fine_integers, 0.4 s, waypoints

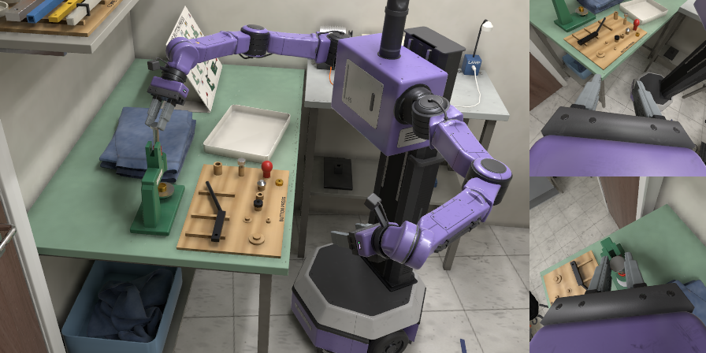R 749 -54 265, 55 47 -69, 65 -76 0, 27. L 460 481 206, 8 -85 -52, -100 -7 -5, 57. Base. Camera 1045 1252 1027, -35 -74 -58, -91 42 3
74867,-5410,26467,-24971,-9177,-10692,2666,45990,48068,20554,16541,-15889,9783,5743,0,0,0

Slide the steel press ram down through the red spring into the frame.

75049,-5493,26267,-25002,-9362,-10645,109,46120,48061,20476,16494,-15875,9739,5743,-42,0,-5
